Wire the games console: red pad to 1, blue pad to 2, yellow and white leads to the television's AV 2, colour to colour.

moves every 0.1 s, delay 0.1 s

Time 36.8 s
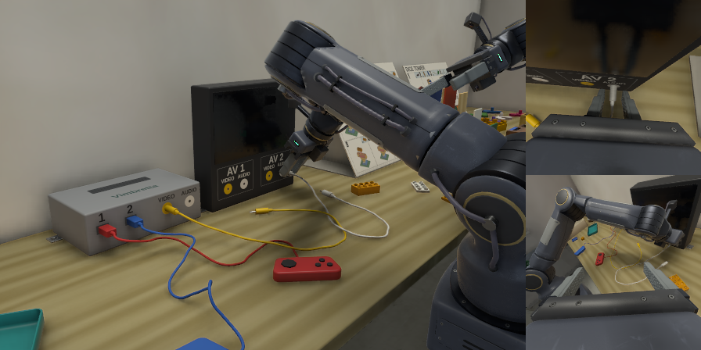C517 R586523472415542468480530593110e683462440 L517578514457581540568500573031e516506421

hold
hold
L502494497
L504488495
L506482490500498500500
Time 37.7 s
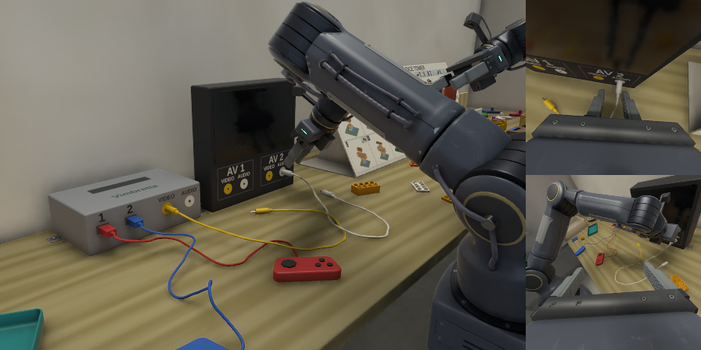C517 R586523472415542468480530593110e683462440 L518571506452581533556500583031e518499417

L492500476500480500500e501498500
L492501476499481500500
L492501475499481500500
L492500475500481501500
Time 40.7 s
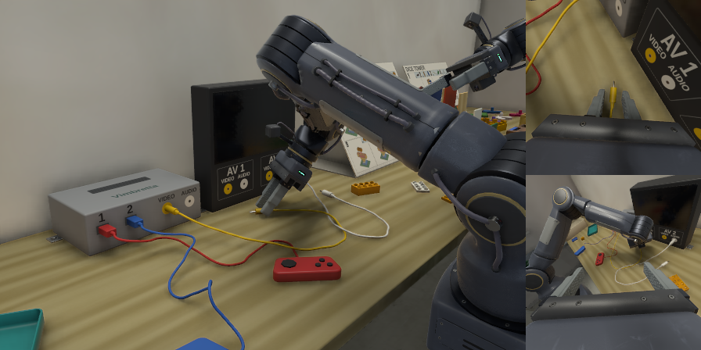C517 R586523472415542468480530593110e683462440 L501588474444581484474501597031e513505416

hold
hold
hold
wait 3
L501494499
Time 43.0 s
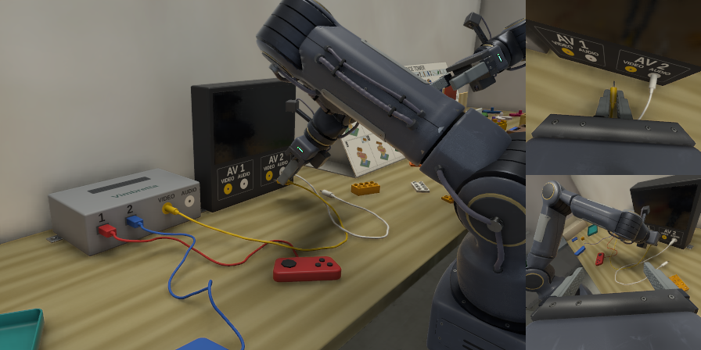C517 R586523472415542468480530593110e683462440 L514577495452581534558500581012e513498409

L500500517500513500500
L496502514500508500500
L494503509
L495502504500501500500
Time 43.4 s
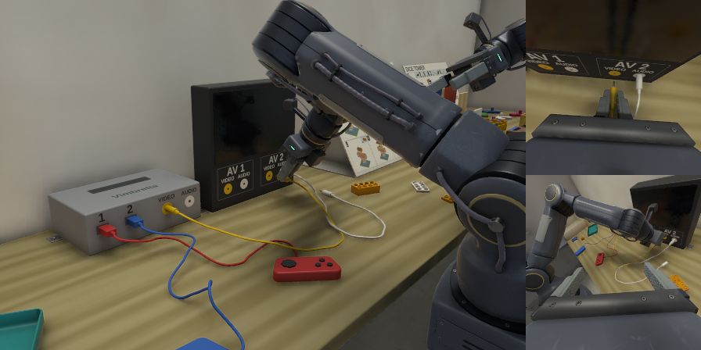C517 R586523472415542468480530593110e683462440 L513578501457581540568501573012e512501410

hold
hold
hold
L498499502
L495499504500499499500
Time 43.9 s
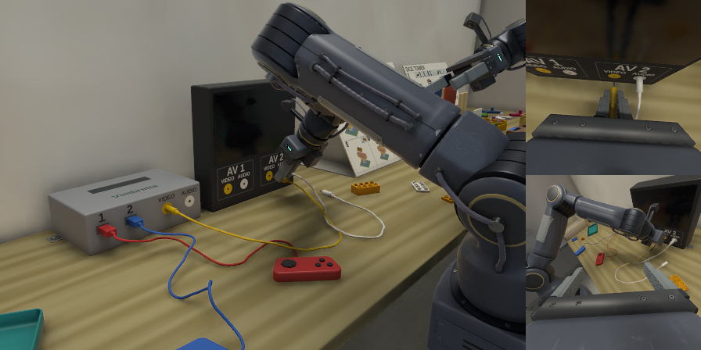C517 R586523472415542468480530593110e683462440 L512578502457581540568501573012e512501411

L494500505
L494499505
L494499506501500501500
L493499507
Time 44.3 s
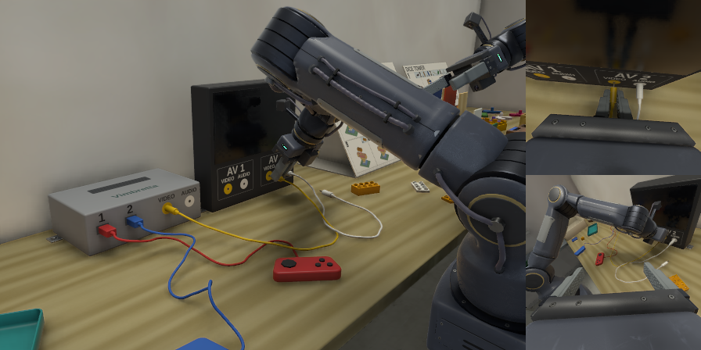C517 R586523472415542468480530593110e683462440 L509578504457581539568500574012e511502412

L492499507502500502500
L492499507
L493499506502500502500
hold
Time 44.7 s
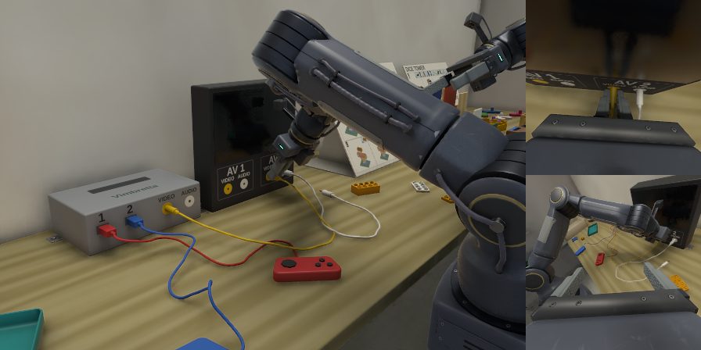C517 R586523471415542468480530593110e683462440 L508578505457581539568501574012e512503413

hold
L496499503502500501500
L498499502
L500499500501500500500
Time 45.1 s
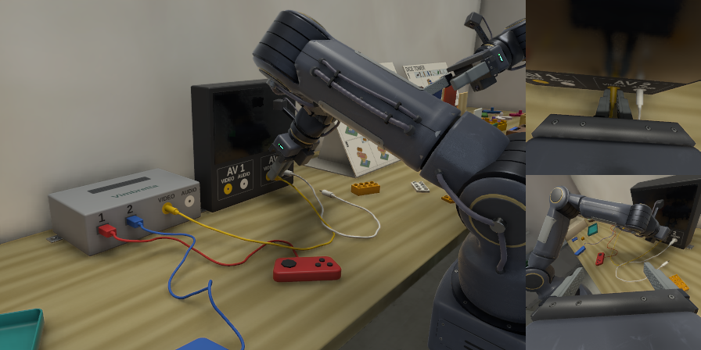C517 R586523472415542468480530593110e683462440 L508578505456581540568500573012e512503412

L501499498500500499500
L502499498
hold
hold
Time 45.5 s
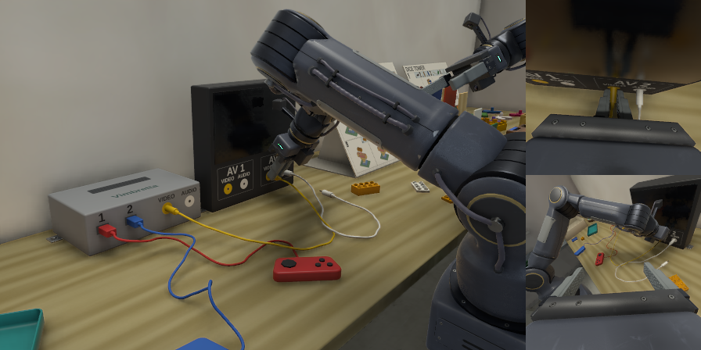C517 R585523472415542468480530593110e683462440 L508578505457581540568500574012e511503412

L502499499500500500519
hold
hold
L502499498
hold
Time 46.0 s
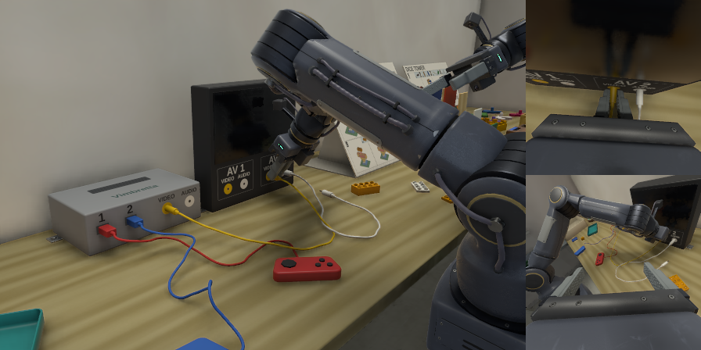C517 R586523472415542468480530593110e683462440 L508578505457581540568500573027e511503412

hold
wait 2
L502494498
L505488495
L512482492500501500500
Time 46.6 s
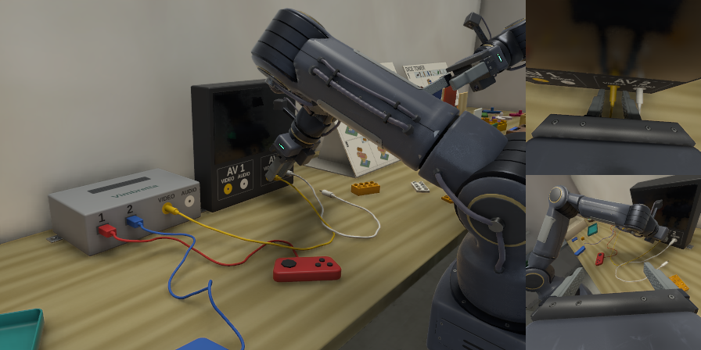C517 R586523472415542468480530593110e683462440 L509577505457581540568500574031e512501411

L520481491499502499500e502489493
L535487490498505498500e504491497
L548497490497507497500e507494504
L556501490496508497500e509495508
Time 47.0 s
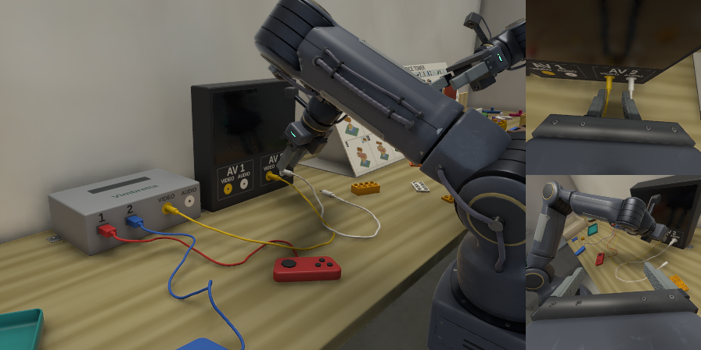C517 R586523472415542468480530593110e683462440 L520571501461583540572500570031e514497410

L554504491496508497500
L545512494497507497500
L532519497498505498500
L517519499499503499500
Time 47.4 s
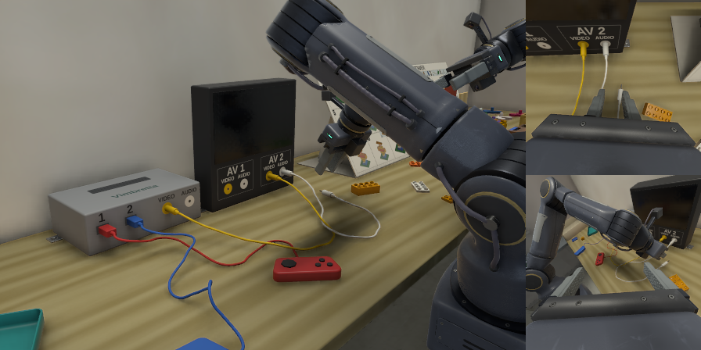C517 R586523472415542468480530593110e683462440 L541575498468586540579500562031e518497416

L505514501
L500508500
hold
L500499499
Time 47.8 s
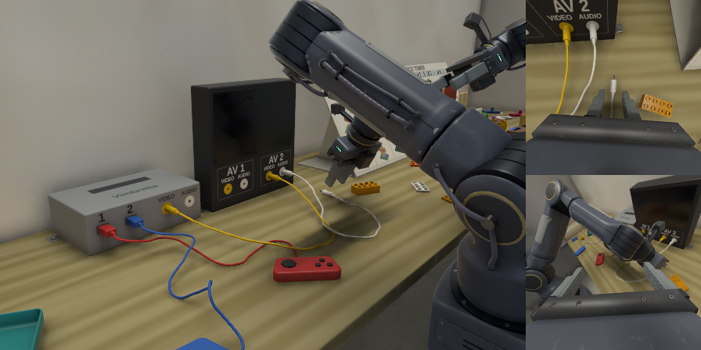C517 R586523472415542468480530593110e683462440 L544580498469586540580500560031e518499417

hold
L500499500
L499503501
L497507503
L495513506500500499500
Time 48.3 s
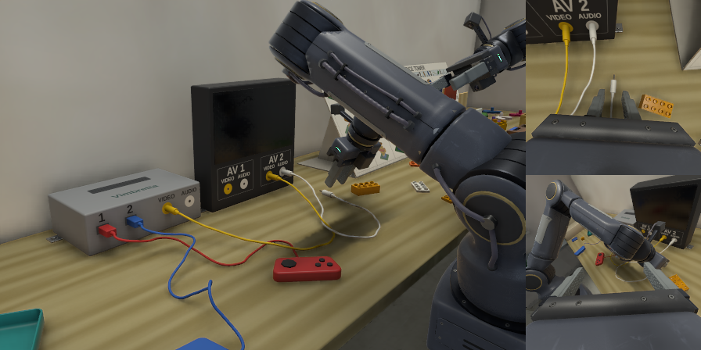C517 R586523472415542468480530593110e683462440 L543581499469586540580500560031e518500418

L494516508
L494514506
L496509504
L498504502
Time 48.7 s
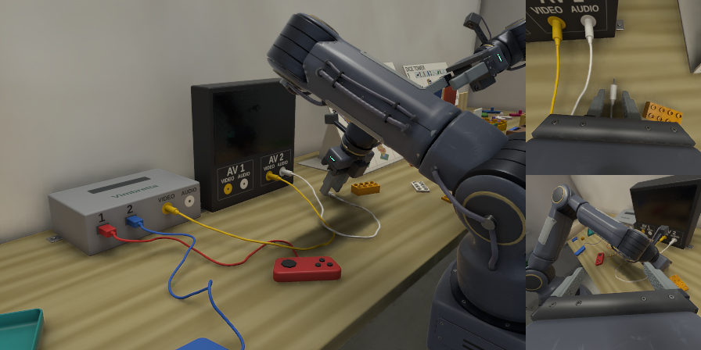C517 R586523472415542468480530593110e683462440 L541587502470587540580500560031e517505421

hold
hold
L501499499500500500469
hold
hold
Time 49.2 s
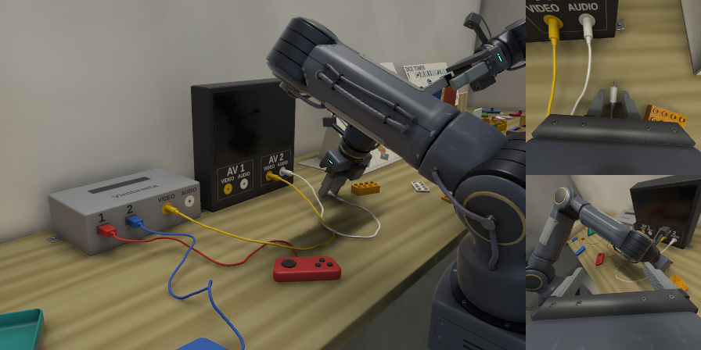C517 R586523472415542468480530593110e683462440 L541588503470587540580500560031e517505421

hold
hold
hold
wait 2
L500494499
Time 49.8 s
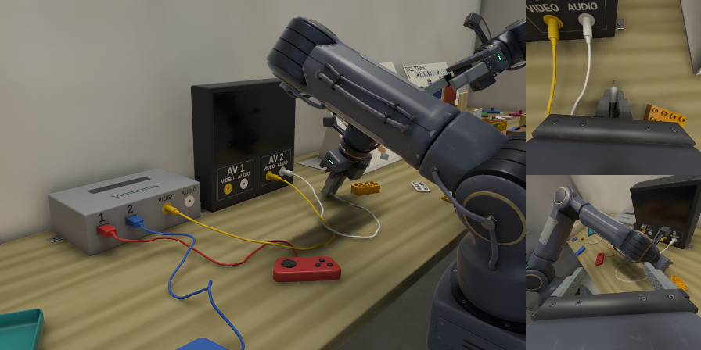C517 R586523472415542468480530593110e683462440 L541588503470587540580500560012e517505421

L500486499
L500472499
L498463497e500485488
L486465486500498500500e493484477
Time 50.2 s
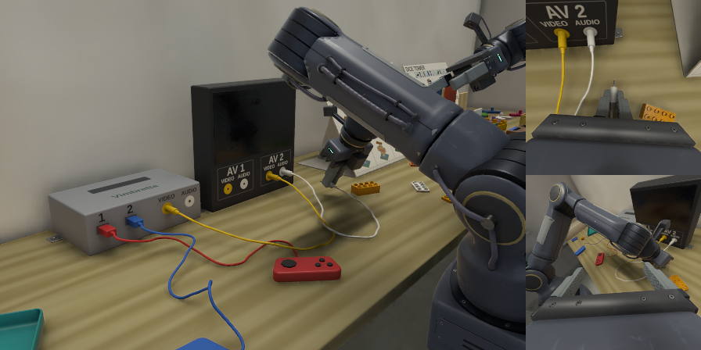C517 R586523472415542468480530593110e683462440 L540578502470587540580500560012e517500417

L472473475500497500500
L463484466500497500500
L460495463500497500500
L458499461500496500500
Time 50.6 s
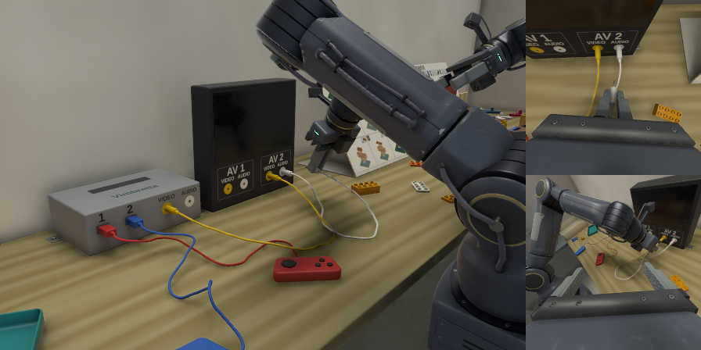C517 R586523472415542468480530593110e683462440 L524570488468587539577499564012e512493401

L457500461500496500500e489492455
L458500461500497500500e491493456
L458500461499497500500e495492457
L458499461499496501500e499492458
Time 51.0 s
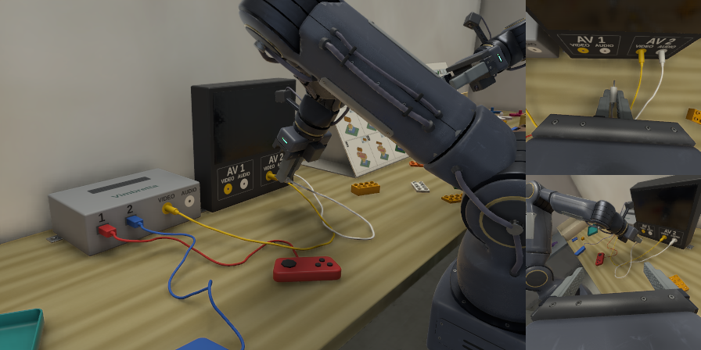C517 R586523472415542468480530593110e683461440 L508570473467587537574499568012e508489382

L458499462500496500500
L458499462500497500500
L458500462500497500500
L457503469500497501500
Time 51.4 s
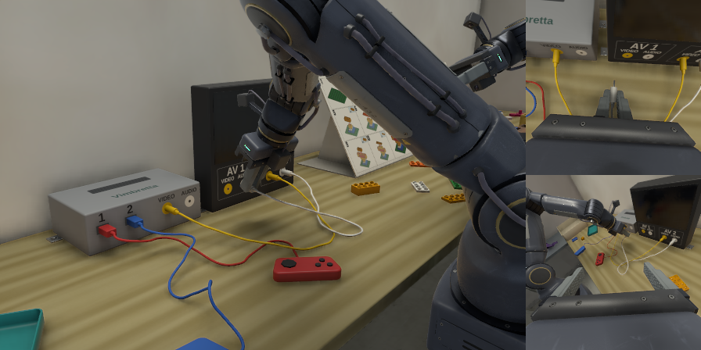C517 R586523472415542468480530593110e683462440 L489571456465587535570499571012e510486365

L459507480500497501500
L465513496
L472516509500499500500e482523508
L481513513
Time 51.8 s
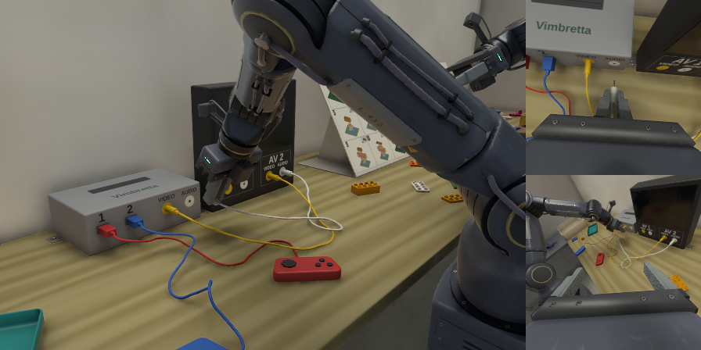C517 R585523472415542468480530593110e683462440 L474576454464587534568500573012e506492363

L490508509
L496503505
hold
hold
